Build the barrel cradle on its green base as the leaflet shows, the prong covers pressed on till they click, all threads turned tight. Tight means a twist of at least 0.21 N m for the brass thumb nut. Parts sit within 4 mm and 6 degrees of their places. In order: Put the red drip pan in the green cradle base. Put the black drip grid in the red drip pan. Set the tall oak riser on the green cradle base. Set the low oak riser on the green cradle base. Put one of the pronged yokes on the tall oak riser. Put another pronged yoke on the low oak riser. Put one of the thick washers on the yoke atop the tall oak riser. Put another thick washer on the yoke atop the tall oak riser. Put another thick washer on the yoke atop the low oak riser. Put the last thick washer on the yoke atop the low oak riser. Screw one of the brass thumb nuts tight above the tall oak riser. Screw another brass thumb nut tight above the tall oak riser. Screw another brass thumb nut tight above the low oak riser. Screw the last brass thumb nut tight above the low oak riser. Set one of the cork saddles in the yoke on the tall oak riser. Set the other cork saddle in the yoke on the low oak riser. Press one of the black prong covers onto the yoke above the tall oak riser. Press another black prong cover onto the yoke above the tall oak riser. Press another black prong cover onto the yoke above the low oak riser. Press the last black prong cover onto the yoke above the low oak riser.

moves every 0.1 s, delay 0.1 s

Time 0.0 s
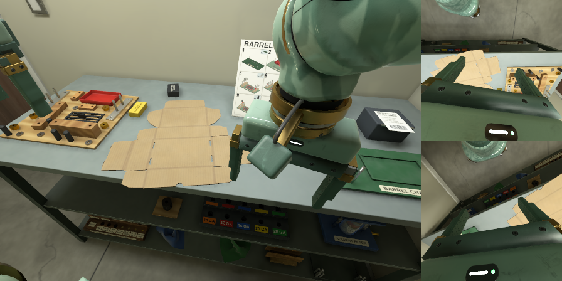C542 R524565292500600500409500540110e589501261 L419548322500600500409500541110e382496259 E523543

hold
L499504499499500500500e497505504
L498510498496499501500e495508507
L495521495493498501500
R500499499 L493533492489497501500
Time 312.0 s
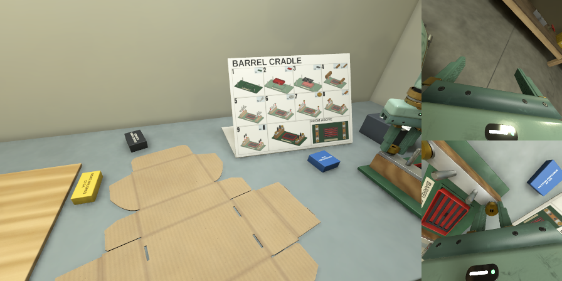C534 R620579352500600501406499535026e626541281 L430717144529551419418470451110e419616186 E486534

R499500500500476500511
R499500500500453500500
R500500500500443500500
R500499500500442500500e501494498
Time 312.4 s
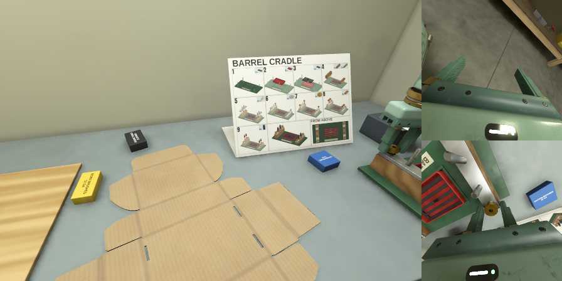C534 R620579352500600501402500482037e626541281 L431717144530551419418470451110e419616186 E486534

R500499499500442500500
R500499500500443500500
R500500500500444500500
R500499500500443500500
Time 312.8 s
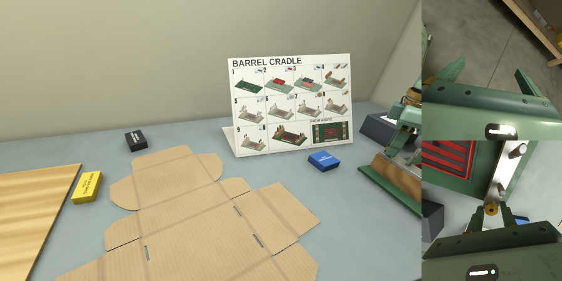C534 R620579352499600501447500415037e626539281 L431717144529551419418470451110e419617186 E486534

R501499499500443500500
R500499499500443500500
R500500500500443500500
R500500500500444500500
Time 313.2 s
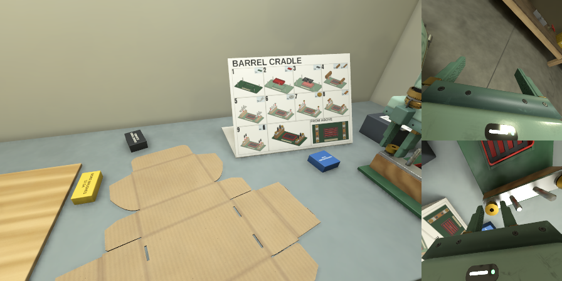C534 R620579352500600501528501404037e626538281 L431717144529551419418470451110e419617186 E486534

R500499500500444500500
R500499499500443500500
R500500499500443500500
R500500500500443500500e502495498
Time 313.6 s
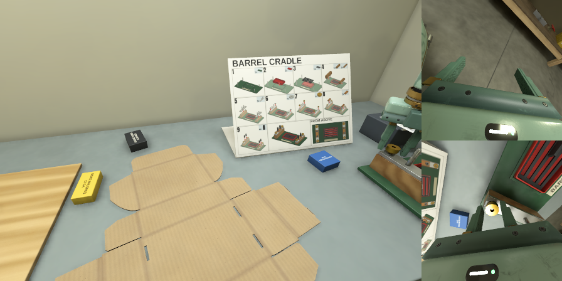C534 R620579352500600500589501455037e626538280 L431717144529551419418470451110e419617186 E486534

R500499500500443500500
R500499500500443500500
R500500499500443500500
R500500500500443500500
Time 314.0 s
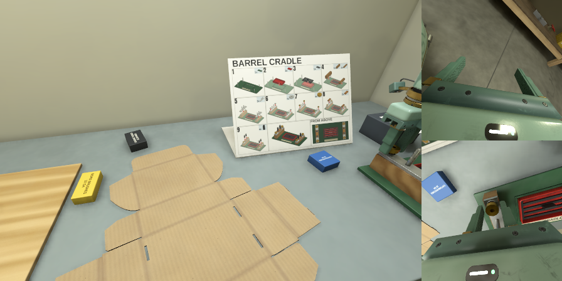C534 R620579352500600501593500536037e626536280 L431717144529551419418470451110e419617186 E486534

R500499500500444500500
R500499500500443501500
R500500499500443501500
R500499499500443500500
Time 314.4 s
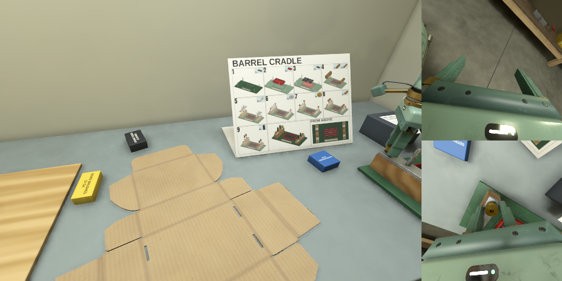C534 R620579352499600501536500593037e626536280 L431717144529551419418470451110e419617186 E486534

R500499499500443500500
R500500500500443500500
R500500500500444500500e498495500
R500499500500447500500
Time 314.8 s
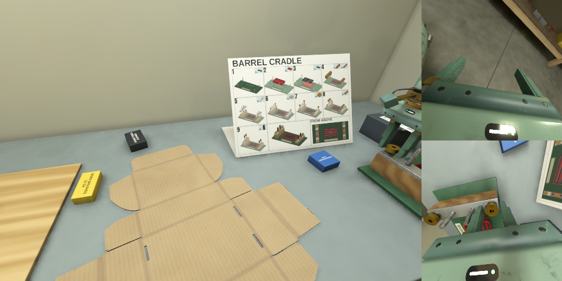C534 R620580352499600501456499590037e626535280 L430717144529551419418470451110e419617186 E486534

R500499499500466500500
R500500499500487500500
hold
R500499500
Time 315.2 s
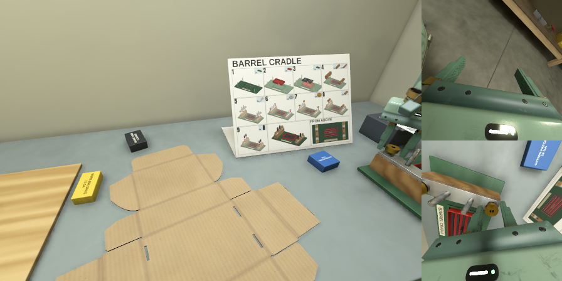C534 R620580352499600501431499572037e626534280 L431717144530551419418470451110e419617187 E486534

R500499500500504500485
R500500500500523500500
R500500500500544500500
R500500500500555500500
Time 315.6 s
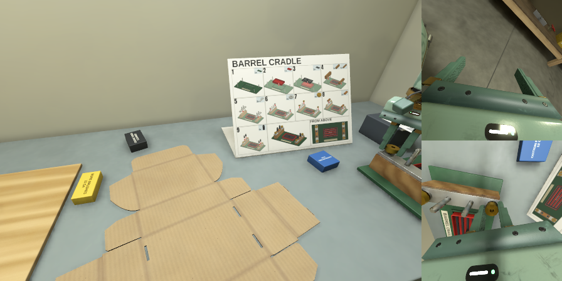C534 R620579352500600501457499590027e626534280 L430717144529551419418470451110e419617187 E486534

R500500500500557500492
R500500500500557500500
R500500500500557500500
R500500500500557500500
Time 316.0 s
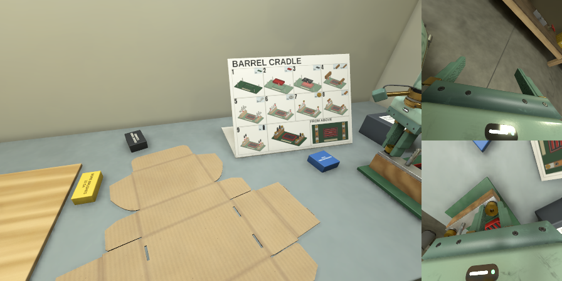C534 R620579352499600501538500592027e626536280 L431717144529551419418470451110e419617187 E486534

R500500500500557500500
R499500500500556500500e501500499
R499500500500557500500
R500500500500557500500
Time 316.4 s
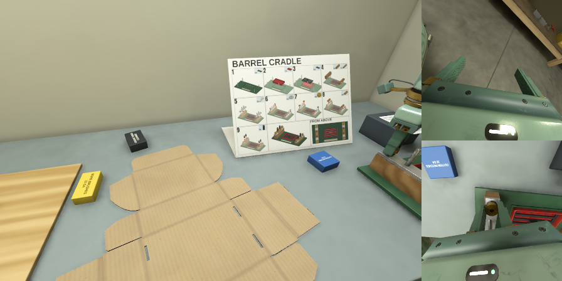C534 R620580352499600501594500534026e626537280 L430717144530551419418470451110e420617187 E486534

R500500499500557500504
R500500499500556500500
R499500499500557500500
R499500499500557500500
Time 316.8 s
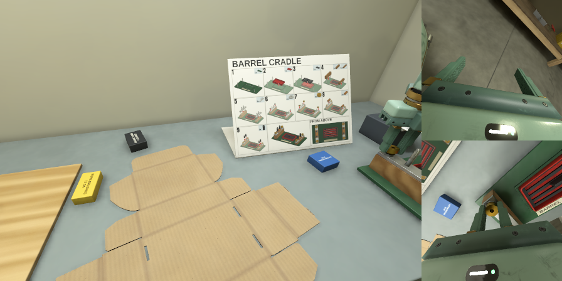C534 R620580352500600501589501454026e626538280 L430717144529551419418470451110e420617187 E486534

R499500499500557500500
R499500499500557500500
R499500499500557500500e501499501
R499500499500557500500
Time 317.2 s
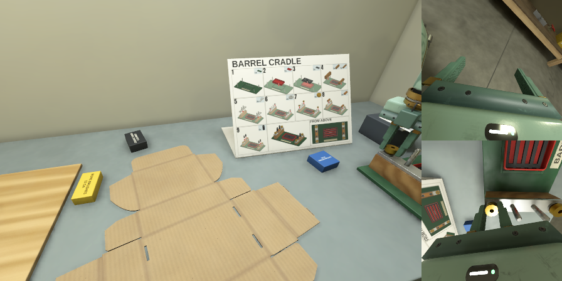C534 R620580352500600501526501403026e626538281 L430717144529551419418470451110e419617187 E486534

R499500500500557500500
R499500500500557500500
R499500500500557500500
R499500500500557500500
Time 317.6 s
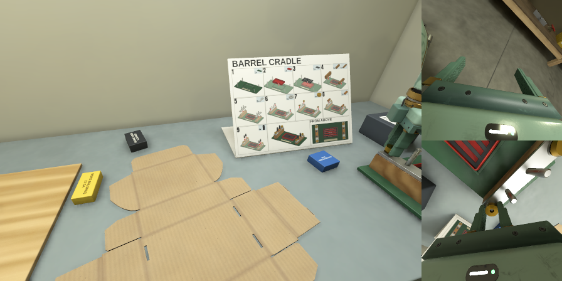C534 R620580352500600501446500416026e626539281 L430717144529551419418470451110e419617187 E486534

R499500500500557500500
R499500501500557500500
R499500501500557500500
R499500501501557500500
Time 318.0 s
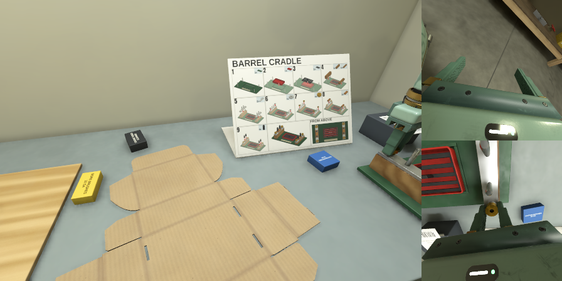C534 R620580352500600500401500483026e626541281 L430717144529551419418470451110e419617187 E486534

R499500501501553500500
R499500501500534500500e500498500
R499500501500513500500
hold
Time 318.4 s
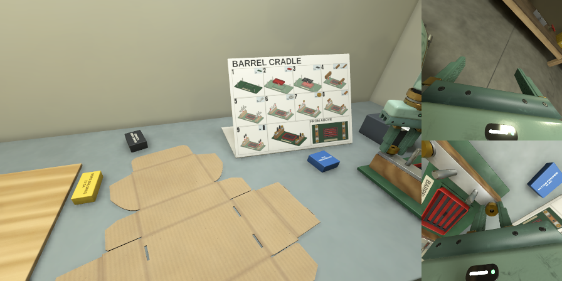C534 R620580352500600501406499534026e626541281 L430717144529551419418470451110e419617187 E486534

hold
R500500500500500500500
hold
hold
hold
R500500500500500500500
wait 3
R500500500500496500511
R500500500500477500500
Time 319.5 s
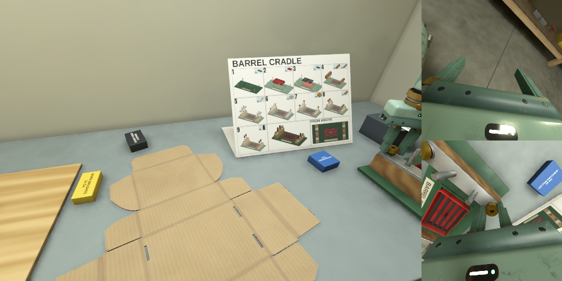C534 R620580352500600501406499534026e626541281 L431717144529551419418470451110e419617187 E486534

R500500501500457500500
R500499500500447500500
R500499500500446500500
R500499499500445500500
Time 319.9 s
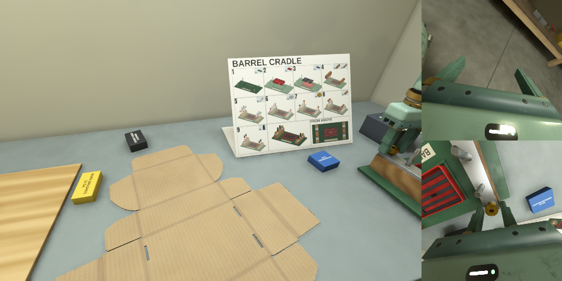C534 R620580352500600501404500474037e626540281 L431717144529551419418470451110e419617187 E486534

R500500499500446500500
R500500499500446500500
R500499500500445500500
R500499500500445500500
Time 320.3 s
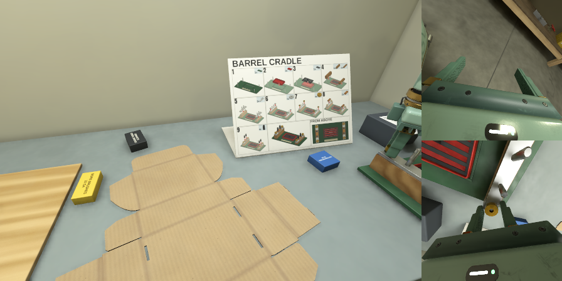C534 R620580352500600501451500413037e626539281 L430717144529551419418470451110e419617187 E486534

R500500500500446500500
R500500499500446500500
R500499499500445500500
R500499499500446500500e502494498
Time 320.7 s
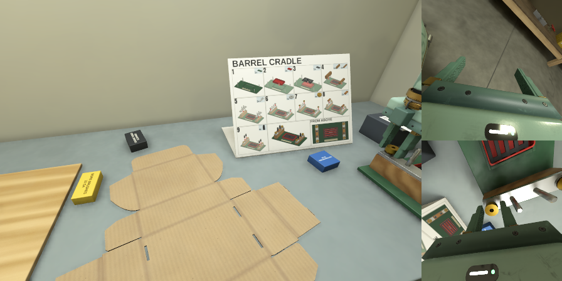C534 R620580352500600501528501404037e626539280 L430717144529551419418470451110e419617187 E486534

R500499500500446500500
R500499500500446500500
R500500500500446500500
R500500500500446500500
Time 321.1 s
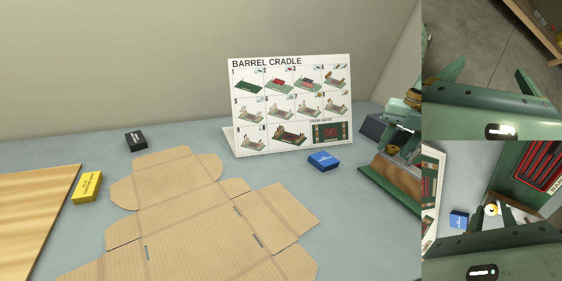C534 R620580352500600501588501453037e626537280 L431717144529551419418470451110e419617187 E486534

R500500499500446500500
R500499499500445501500
R500499499500445501500
R500499500500446500500
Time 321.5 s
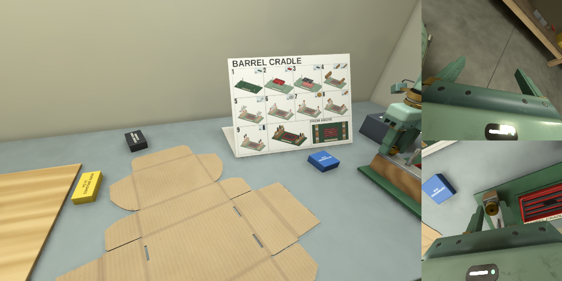C534 R620580351499600501595501530037e626537280 L431717144529551419418470451110e419617187 E486534

R500500500500446500500
R500500499500446500500
R500499499500446500500
R500499499500446500500
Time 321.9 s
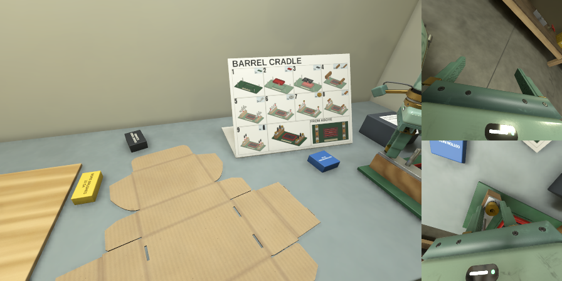C534 R620580351500600501546500589037e626536280 L431717144529551419418470451110e419617187 E486534

R500500500500449500500
R500500500500467500500
hold
hold
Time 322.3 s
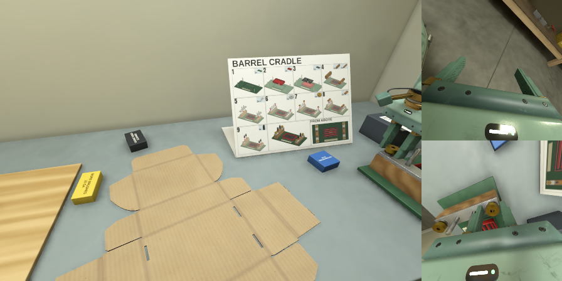C534 R620580351500600501489499599037e626536280 L430717144529551419418470451110e419617187 E486534

hold
R500499500500523500485e500498499
R500499500500546500500
R500499499500556500500
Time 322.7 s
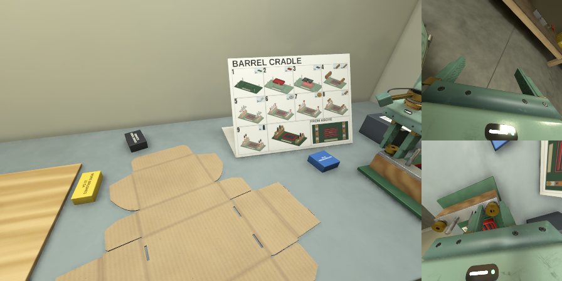C534 R620580352500600501510499599027e626536280 L430717144530551419418469451110e420617187 E486534

R500499499500557500500
R500499499501557500492
R500499499501557500500
R500499498500557500500
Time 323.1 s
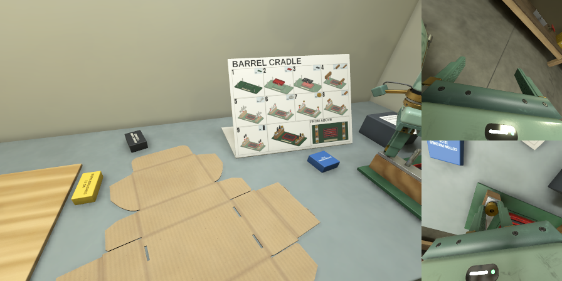C534 R620580352500600501580500560027e626537280 L430717144529551419418470451110e420617187 E486534

R500499498500557500500
R500499498500557500500
R500499498500557500500e501500500
R500499498500556500500
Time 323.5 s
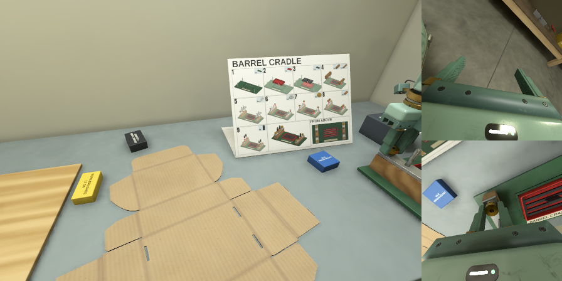C534 R620580352500600501598501481027e626538280 L430717144529551419418470451110e420617187 E486534

R500499498500557500500
R500499498500557500500
R500499498500557500500
R500499499500557500500
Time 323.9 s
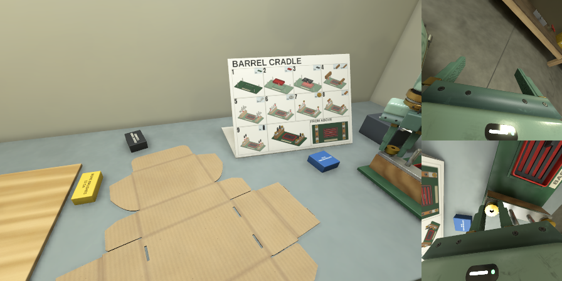C534 R620580352500600501553501415027e626539280 L430717144529551419418470451110e420617187 E486534

R500499499500557500500
R500499499500557500500
R500498499500557500500e501499499
R500498499500557500500
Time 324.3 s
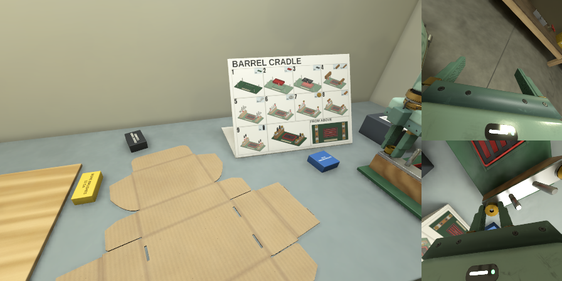C534 R620580352500600501473501404027e626539280 L430717144529551419418470451110e419617187 E486534

R500498499500557500500
R500498499500557500500
R499499499500553500500
R499499500500534500495
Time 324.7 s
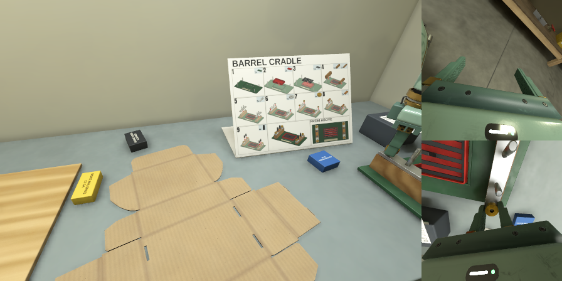C534 R620580351500600500411500454026e626540281 L430717144529551419418470451110e419617187 E486534

R500499500500514500500
R500499499500503500493
hold
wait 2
R500499499500506500490
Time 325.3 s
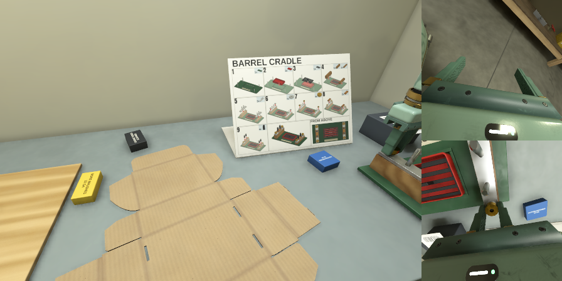C534 R620580351500600500404500473026e626540281 L430717144529551419418470451110e419617186 E486534

R500499499500511500500
R500499499500514500500
R500499500500513500500
R500499500500509500500
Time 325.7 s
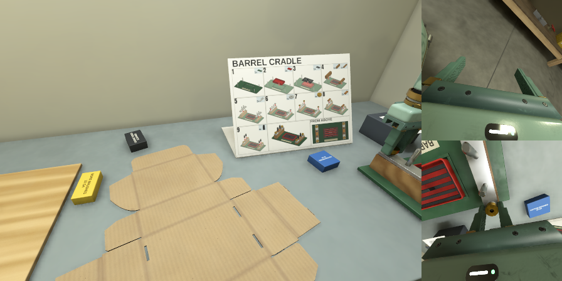C534 R620580351500600500401500486027e626540281 L431717144529551419418470451110e419617186 E486534

hold
R500499499
hold
R500499499501502500500
R500499499501506500500
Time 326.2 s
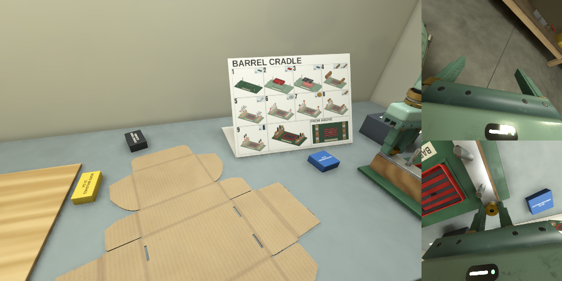C534 R620580351500600500400500491027e626541280 L430717144529551419418470451110e419617186 E486534

R500499499500511500500
R500499499500513500500
R500499500500513500500
R500499500500509500500
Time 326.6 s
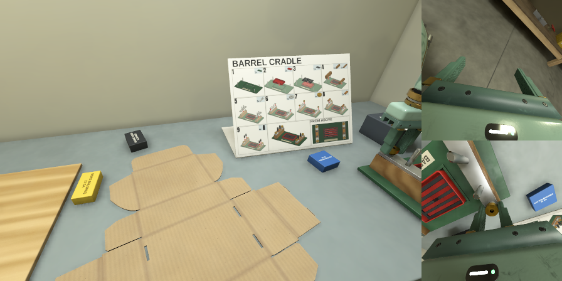C534 R620580351500600501400499505027e626541280 L431717144529551419418470451110e419617186 E486534

hold
hold
R500499499500505500500
R500499499500511500500
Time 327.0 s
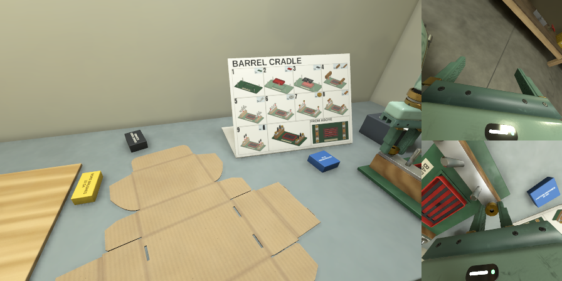C534 R620580351499600501401499511027e626541281 L431717144529551419418470451110e419617186 E486534

R500499500500513500500
R500499500500512500500
R500499500500508500500
hold
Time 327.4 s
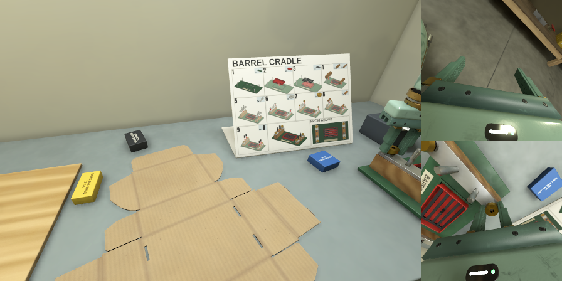C534 R620580351499600501404499528026e626541281 L431717144529551419418470451110e419617186 E486534

hold
R500499499500504500500
R500499499500508500500
R500499500500510500500
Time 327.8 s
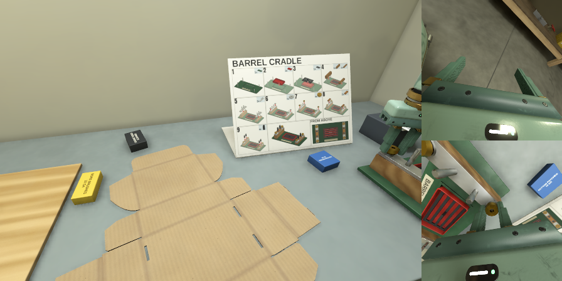C534 R620580351499600500406499534026e626541281 L431717144529551419418470451110e419617186 E486534

R500499500500511500500
hold
R500499499500504500500
hold
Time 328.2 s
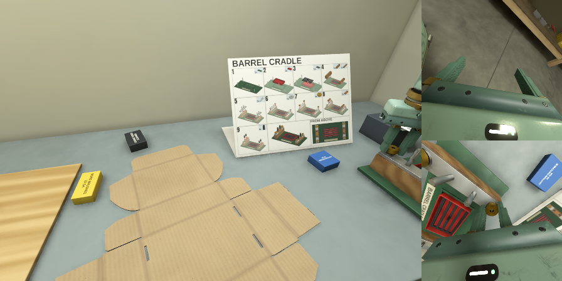C534 R620580351499600500410499543026e626541281 L430717144529551419418470451110e419617186 E486534

hold
R500499499500502500513
hold
R500500500
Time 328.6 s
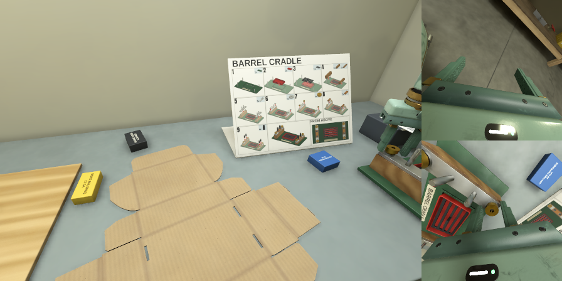C534 R620580351499600500410499544039e626541281 L431717144529551419418470451110e419617187 E486534

R500500500
hold
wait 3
R500495500
R500486500
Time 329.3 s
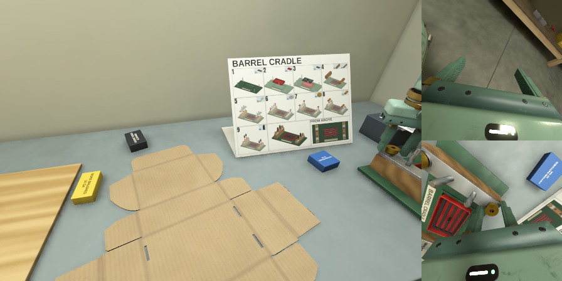C534 R620580351499600500410499544039e626541281 L431717144529551419418470451110e419617187 E486534

R499473500
R498459499500498500500e495481507
R491455499500493500500e493478507
R483462500500485500500e491478506
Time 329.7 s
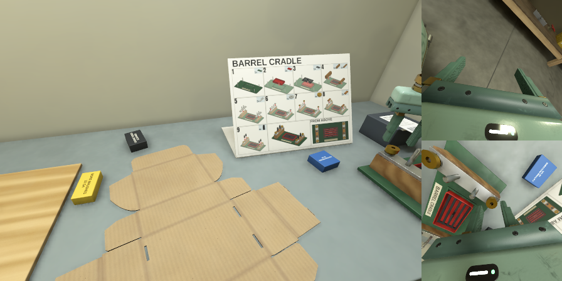C534 R619567351499600501409499542039e624535283 L430717144529551419418470451110e419617187 E486534

R473476500500477499500e492482505 Le500500500
R464488500500469500500
R458496500500464500500
R455498500500462500500
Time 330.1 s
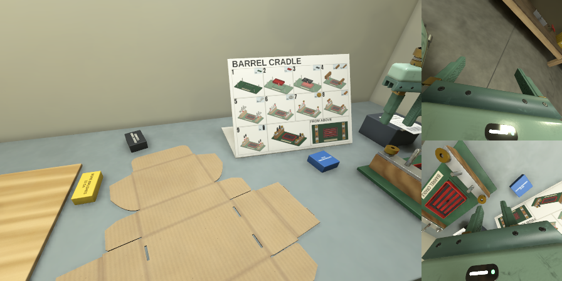C534 R607558351500600501400500506039e621530286 L431717144529551419418470451110e419617187 E486534

R455499500500461500500
R454499500500461500500
R455500500500461501500
R455499500499461501500
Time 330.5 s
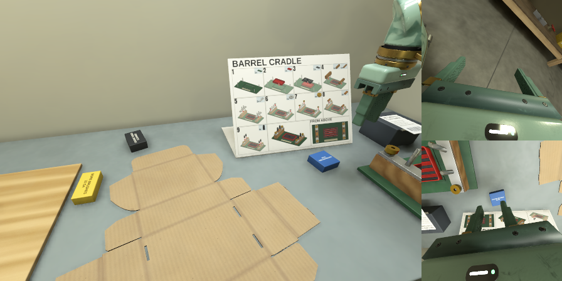C534 R587558352500600501413501451039e616528291 L430717144529551419418470451110e419617187 E486534

R455499500500462500500
R455499500500462500500
R458499499500464501500
R463499500500468501500
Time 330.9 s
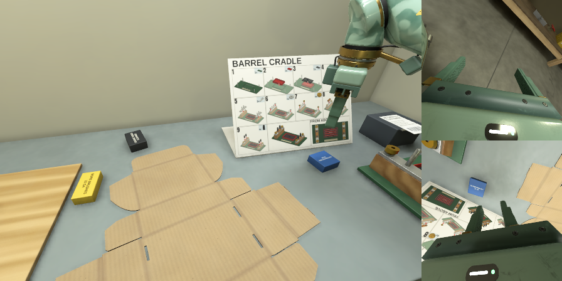C534 R568557352500600501453500412039e608525297 L431717144530551419418470451110e419617187 E486534

R472499500500476501500
R481499500500484500500
R490499499500491500500
hold
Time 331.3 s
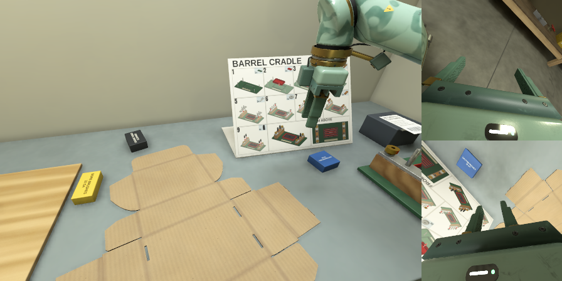C534 R557557352500600500483500401039e604524300 L431717144530551419418470451110e419617187 E486534

hold
hold
R500500500 B500502502
B500508509
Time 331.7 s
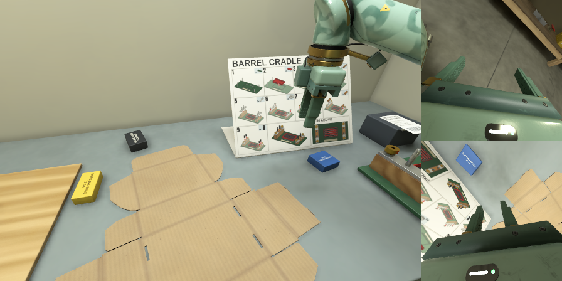C534 R557557352499600500485500401039e603524300 L430717144529551419418470451110e419617187 E486534

B500516520
B500525530
B500533540
B499541549
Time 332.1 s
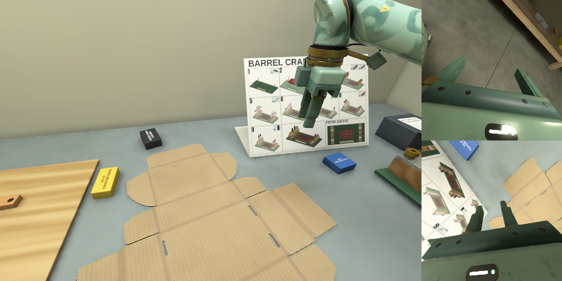C534 R557557352499600500485500401039e600524301 L430717144529551419418469451110e417617185 E486534

B498548557
B498554564
B497558570
B497562575
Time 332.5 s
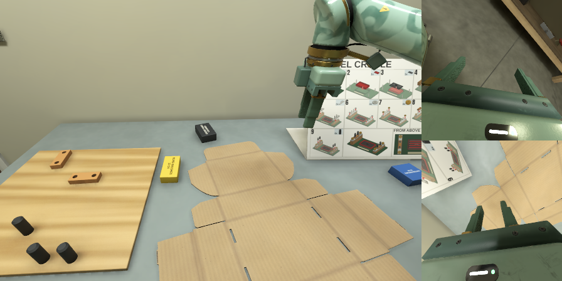C534 R557557352499600500485500401039e597524302 L430717144529551419418469451110e416617183 E486534

B497565577
B497566579
B496567581
B496566579
